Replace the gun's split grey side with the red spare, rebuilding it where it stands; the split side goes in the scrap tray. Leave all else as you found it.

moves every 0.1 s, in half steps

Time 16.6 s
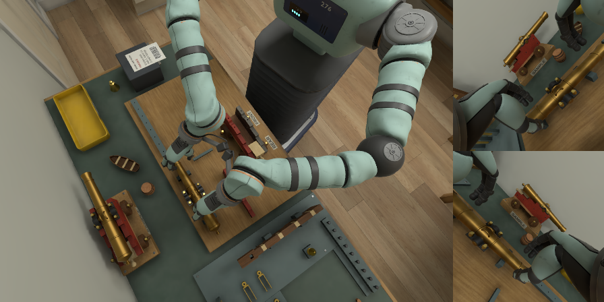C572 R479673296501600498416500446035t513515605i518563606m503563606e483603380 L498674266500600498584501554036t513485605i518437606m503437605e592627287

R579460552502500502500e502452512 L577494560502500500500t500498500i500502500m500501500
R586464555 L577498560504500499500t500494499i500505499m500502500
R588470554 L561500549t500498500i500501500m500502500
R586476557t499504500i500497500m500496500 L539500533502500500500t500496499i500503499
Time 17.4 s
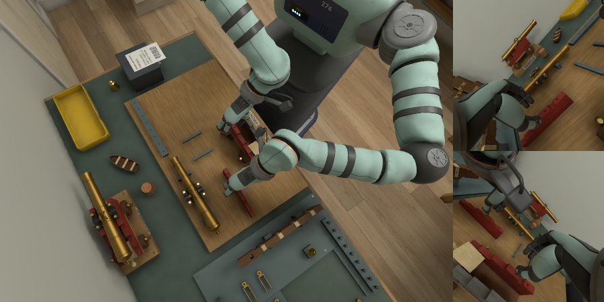C572 R516663319500600499416499446024t513523604i518559605m503560605e490585381 L515673279499600500584501554027t513480604i518441605m503441605e610625283

R563500541
R540498529502500500500t500498500
R519498515
hold
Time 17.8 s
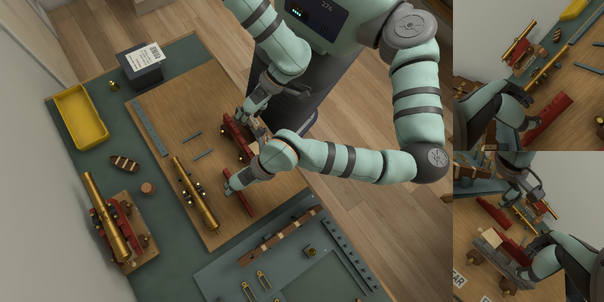C572 R525663325500600499416499446027t513520605i518559605m503559605e495583379 L515673279499600500584501554027t513480604i518441605m503441605e610625283

hold
hold
R501518504 L501516504
R501538504t500503500i500497500m500498500 L499538504t500497500i500503500m500503500
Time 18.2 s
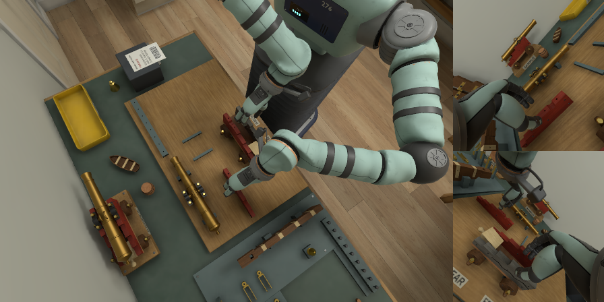C572 R525665325500600500416500446027t513519604i518559605m503559605e495584379 L515675279500600500584501554027t513480604i518441605m503441605e610626283

R500544502t500505500i500495500m500496500 L498544502t500495500i500505500m500505500
R498538502t500505500i500495500m500496500 L500538500m500505500
R499522504t500505500i500495500m500496500 L500520502t500496500i500505500m500505500
Rt500504500i500495500m500496500 Lt500496500i500505500m500505500
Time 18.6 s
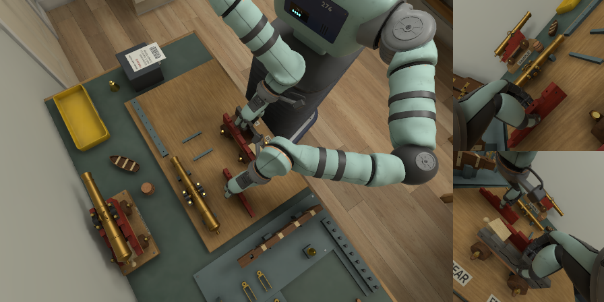C572 R525673325500600500416500446017t513524604i518554605m503555605e495589376 L515684279500600500584500554017t513476604i518446605m504446605e609631284

Rt500504500i500495500m500496500 Lt500496500i500505500m500505500
Rt500504500i500495500m500496500 Lt500496500i500505500m500505500
Rt500504500i500495500m500495500 Lt500496500i500505500m500505500
Rt499500500i500499500m500495500 Lt500499500i500501500m500501500
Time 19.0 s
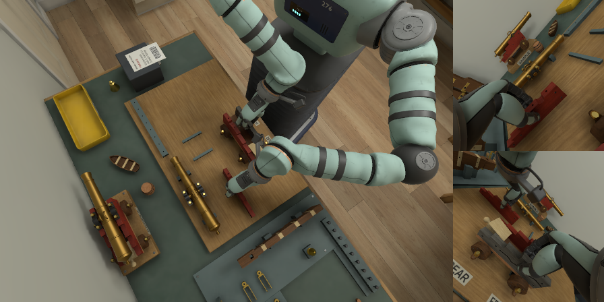C572 R525673325500600500416500446010t513527605i518549606m503550605e495589376 L515683279499600500584501554009t513473605i518451606m503451606e609631284

Rm500495500 Lt500495498i500503499m500501499
Rt500505499i500496499m500500499 Lt501490497i499505498m500502499
Rt501511497i499493498m500500499 Lt501488496i499507497m500503498
Rt501515496i499491497m501499499
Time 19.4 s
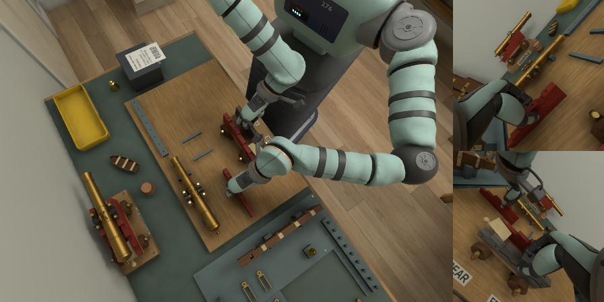C572 R525673325500600500416500446009t513527605i518548606m503549605e495589376 L515683279499600500584501554008t513472604i518452605m503451605e609631284

Rm501497499 Lt501488496i500507497m500504498
R500496502t501512496 L500494502t501489497
R500488502 L500482502
R501474504 L501468504
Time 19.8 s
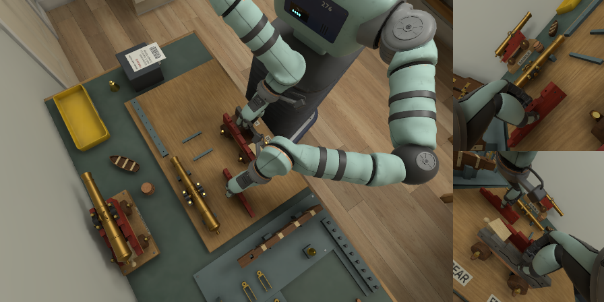C572 R525672325500600500416500446008t513528605i518548606m504549605e495589376 L515682279499600500584501554008t513472604i518452605m503451605e609630284

R503456506e494484511 L499448504
R505444507 L499432504
R505444507 L501438504
R503454504 L501454504
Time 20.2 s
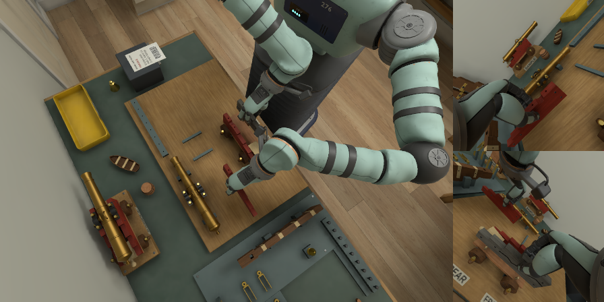C572 R526662326500600500416500446008t513528605i518548606m504549605e495583380 L515670279499600500584501554008t513472604i518452605m503451605e610624283

R500474502 L500476502
R498490502
hold
hold
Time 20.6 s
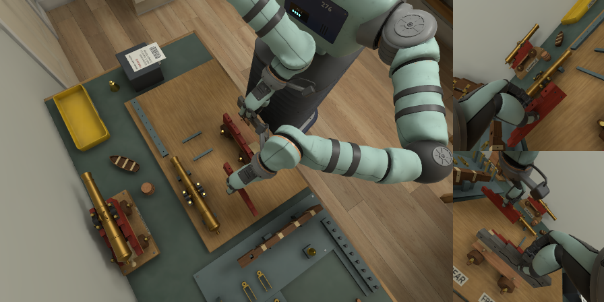C572 R526659326500600500416500446008t513529605i518548606m504549605e495581381 L515668279500600500584501554008t513472604i518452605m503451605e610623283

hold
hold
hold
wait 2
R485496509
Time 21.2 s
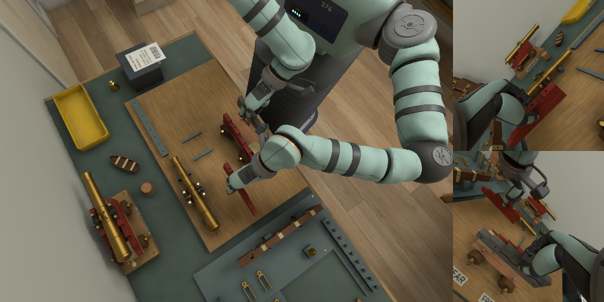C572 R526659326500600500416500446008t513528605i518548606m504549605e495581381 L515668279499600500584501554008t513472604i518452605m503451605e610623283

R466496515t502512496m500496498
R439496522
R417496526
R405498527
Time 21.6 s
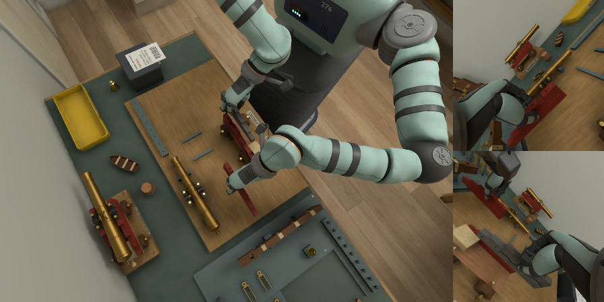C572 R511659330500600500416500446007t513528605i518548606m504549605e485580388 L515668279499600500584501554008t513472604i518452605m503451605e610623283

R401498525
R401498525
R400500521500502502500
R400500519
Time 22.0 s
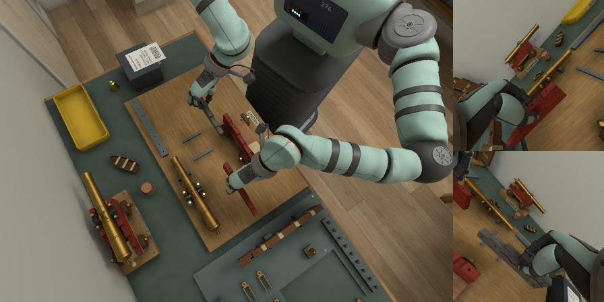C572 R489660334500600500416500446007t513528605i518548606m504549605e473581401 L515668279499600500584501554008t513472604i518452605m503451605e610623283

R399502517 L501494506
R397502516 L503488516
R399502514498500502500 L508480531
R399502514 L513470555500498498500
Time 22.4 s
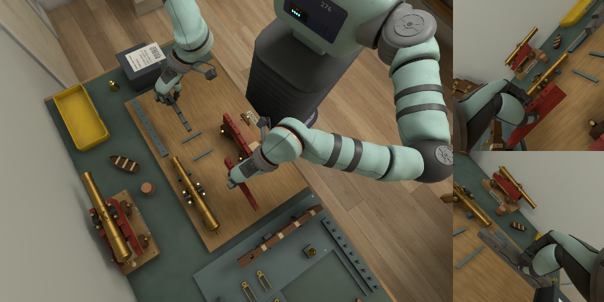C572 R466661337499600500416499447007t513528605i518548606m504549605e465584414 L516665284500600500584501554008t513472604i518452605m503451605e610622283

R401502513498502500500 L516462574
R399502516 L519464590498500498500
R399502516 L521472598
R399502514498500502500 L521484600
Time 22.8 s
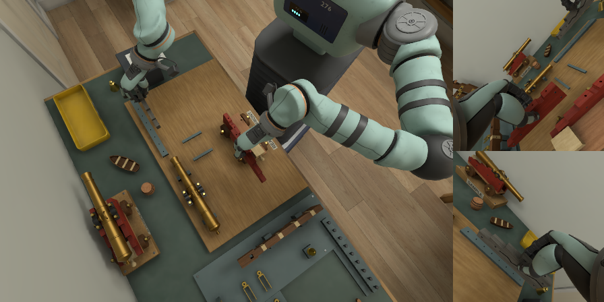C572 R443662340500600499415499447007t513528605i518548606m504549605e461589422 L520659303500600498584501554008t513472605i518452605m503451605e608616283

R399502514 L522494602
R401502513498502502500 L523500597
R400502511 L521504590
R400502511496500503500 L517518566
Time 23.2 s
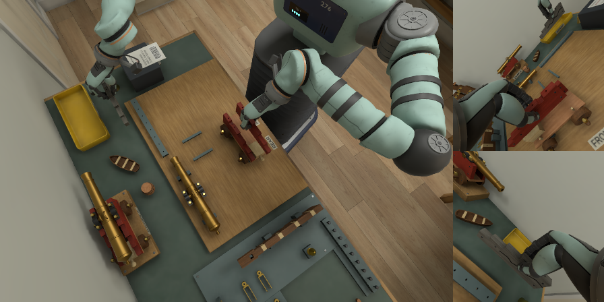C572 R421663343499600499415499448007t513528605i518548606m504549605e458594425 L525660323500600498584501554008t513472605i518452605m503451605e600613284

R403502513 L510534539
R402504511498502502500 L505538517
R406508508 L503532506
R422526507 L502516502
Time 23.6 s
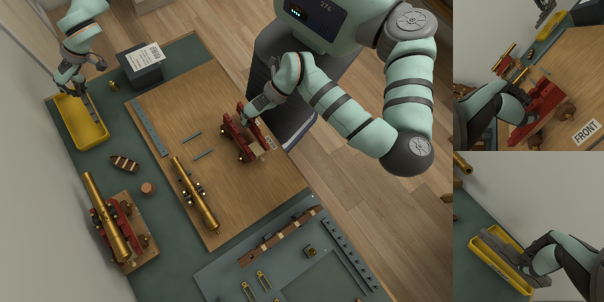C572 R399666345499600498414498448007t513528605i518548606m504549605e456602422 L525668326500600499584500554008t513472605i518452605m503451605e597618285

R444544507 L502502502
R470546504t503511497i500491497
R492536500
R504518499
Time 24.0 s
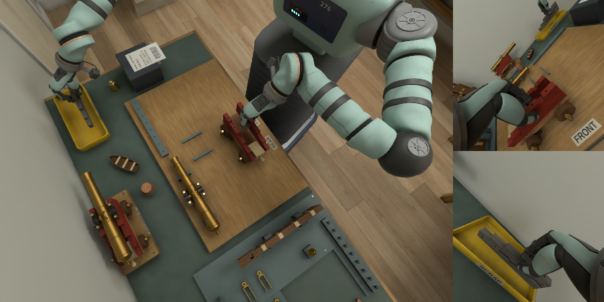C572 R392676346498600498414497448008t514528605i518548606m504549605e456612417 L525668326500600499584500554008t513472605i518452605m503451605e597619285

R506502499
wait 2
L502498502
hold
R506496501
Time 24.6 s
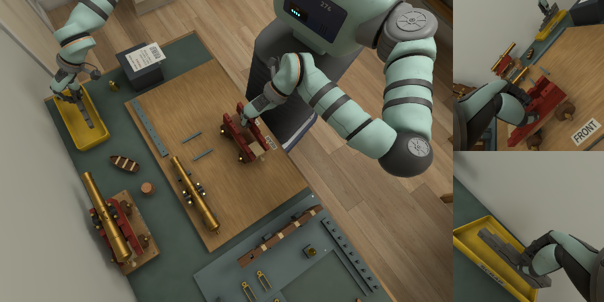C572 R392676346498600498414497448008t514528605i519548606m504549605e456612417 L525668326500600499584500554008t513472605i518452605m503451605e597619285

R508494498 L504498499
Rt501512496m499498499
hold
hold
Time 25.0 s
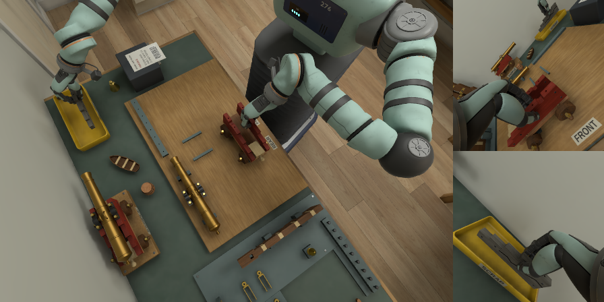C572 R393676345498600498414497448008t514528605i519548606m503549605e456612417 L526669326500600499584500554008t513472605i518452605m503451605e597619285

R502504502498498498500 L498498500502498502500
R502514500497494496500 L497500496505498503500
R502526498 L499502496
R504534499500498498500 L500502498
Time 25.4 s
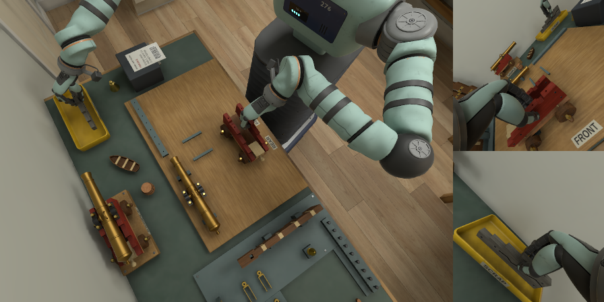C572 R393680345500600496416498446008t513528605i519548606m503549605e456615416 L525669326499600501584500555008t513472605i518452605m503451605e598620285

R504530499500498500500 L502502502
R504524501 L502504502
R505512503 L502506502498500498500
L503508504
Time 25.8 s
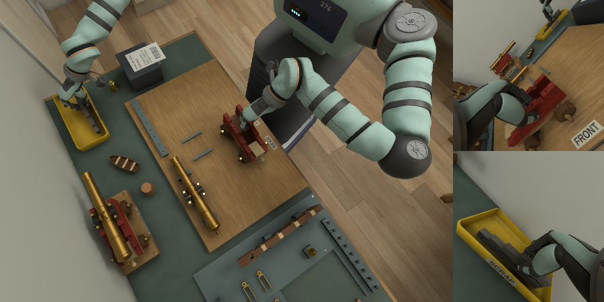C572 R393686345500600496416498445008t513528605i519548606m503549605e457619415 L525671325499600500584500555008t513472605i518452605m503451605e597621285

L501504504498500498500
R504496501
hold
hold
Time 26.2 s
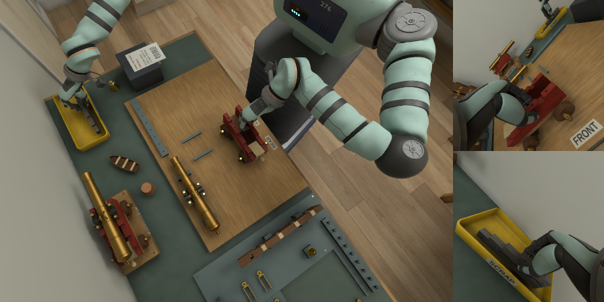C572 R393686344500600496416498445008t513528605i519548606m503549605e457620414 L525672326500600499584500555008t513472605i518452605m503451605e596621285

R505496503498502502500 L504500501500500502500
R505500503t501509497i499493497 L502504502t501491497i499505498m501503499
R505500503498502502500t500503499i500498499m500499500 L502504500t500497499i500502499m500501499
Rt500499500i500501500m500501500 L502502500t500501500i500499500m500499500
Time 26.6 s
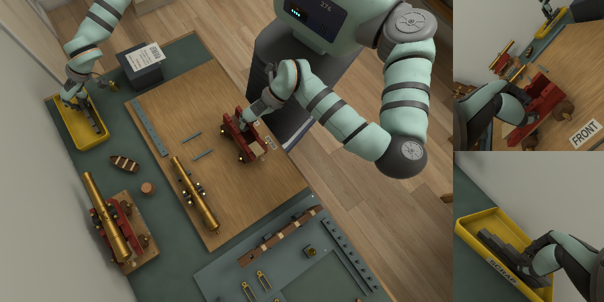C572 R393687345499600495415497447009t513528605i519549606m503549605e457619415 L525673326500600500584501555009t513472605i518451605m503451605e597622285

Rt500499500i500501500m500502500 L502500502t500501500i500499500
Rt500498500i500502500m500502500 Lt500502500i500498500m500498500
Rt500498500i500502500m500503500 Lt500502500i500498500m500497500
R504494501t500495500i500507500m500506500 L502494502t500505500i500494500m500494500
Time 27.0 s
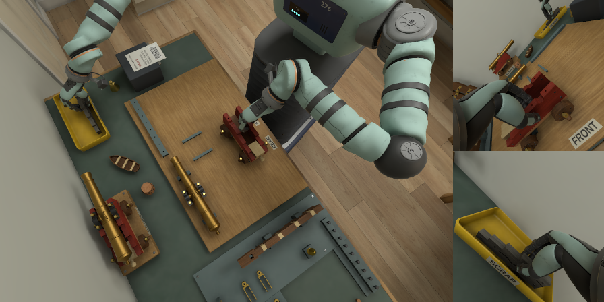C572 R393686345499600495415497447014t513525605i519551606m503552605e457619415 L525673326500600500584501555014t512475605i518449605m503448605e597623285

R504478501t500495500i500508500m500506500 L502480502t500505500i500493500m500494500
R505460503i499506499 L502464500m500495500
R507442503m501502500 L499454494500500502500
R514432497 L493452483t500501500i500498500m500498500
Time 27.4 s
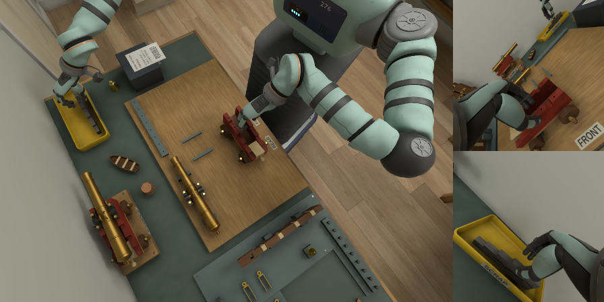C572 R393677345499600495415496447024t513521605i518558605m503557605e456615417 L524666325499600500584501555024t512479605i518443605m503442605e597618285

R533450483t500494500i500506500m501506500 L482468459498500502500t500507500i500493500m500493500
R553476469t500493500i500507500m500507500 L471486434496500503500t500510500i500490500m500490500
R574494453 L464496417496500503500
R589498446500500502500 L458500410497502505500m500495500
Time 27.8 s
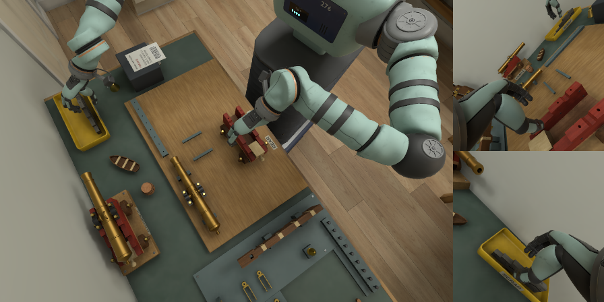C572 R406673336498600495415496447037t513515605i518564605m503564605e457608416 L517663309498600498584503555042t512488605i518433605m503433605e601618284

R595498443 L458500408495502505500e508514498
R595498443 L458502408495500505500e500514500
R595498445 L458508408e490520502
R595498443500500500500 L456516409497500505500e482524503
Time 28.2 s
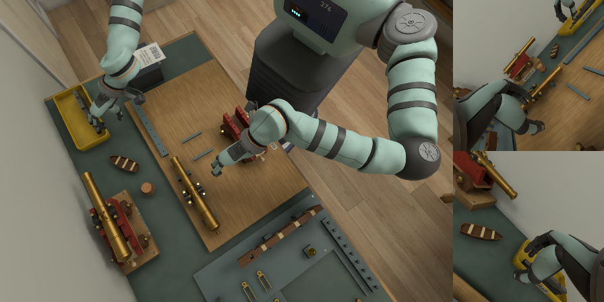C572 R426673324497600495415495447038t513514605i518565605m503564605e461603409 L507665289496600496584506554044t512489605i518433605m503432605e602621284

R593500443 L456522411
R593500443500498502500 L459526412
R593500445 L461526414
R593498445498500500500 L462524422
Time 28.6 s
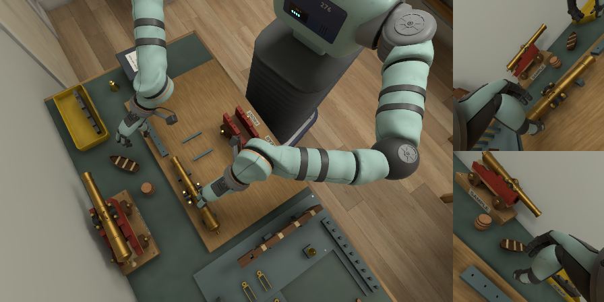C572 R446674311496600495416494446038t513514605i518565605m503564605e467602397 L497671269495600495584507554044t512489605i518433605m503432605e596626285

R593498443498500500500 L470518441
R593498443 L481510463
R590498448500500502500 L493504483
R584500451
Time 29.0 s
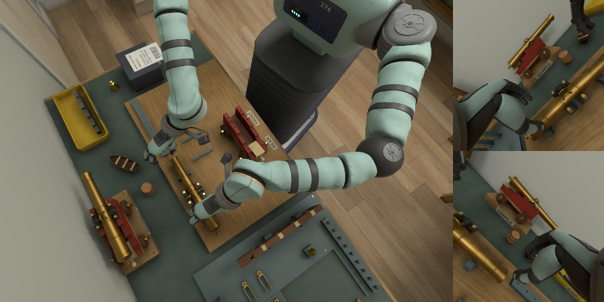C572 R466675298495600495416493446038t513514605i518565605m503564605e478603384 L494674261495600495584507554044t512489605i518433605m503432605e590628287

R564498463
R542498477
R520498490 L499496504
hold
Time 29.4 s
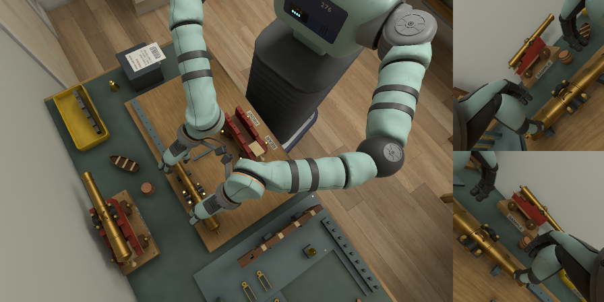C572 R474675293495600495416493446038t513514605i518565605m503564605e485604377 L494674261494600495584508554044t512489605i518433605m503432605e590628287

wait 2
R501496504
hold
R499496504 L501496504
R497496507 L499494504
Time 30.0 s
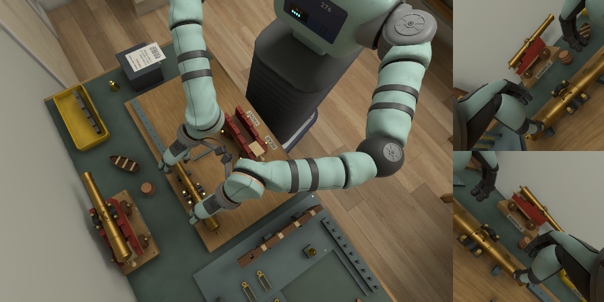C572 R474675293495600495416493446038t513514605i518565605m503564605e485604378 L494674262494600495584508554044t512489605i518433605m503432605e590628287

hold
hold
hold
R500520502 L501508504
